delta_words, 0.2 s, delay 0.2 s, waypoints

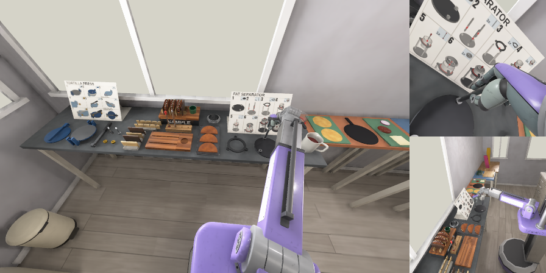R 435 649 666, 0 100 -1, 11 1 99, 9, tips 15 35 123, 24 58 122, 7 61 124, -8 28 65, -17 30 57. Base. Head 5 48. Camera 780, 0 74 67, 100 0 0

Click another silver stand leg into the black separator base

R left 19 up 81 away 3 tipaway 5 cw 1 tipright 2 open 22t500488499i500513501m499512498r499501509l500501510 B500501500
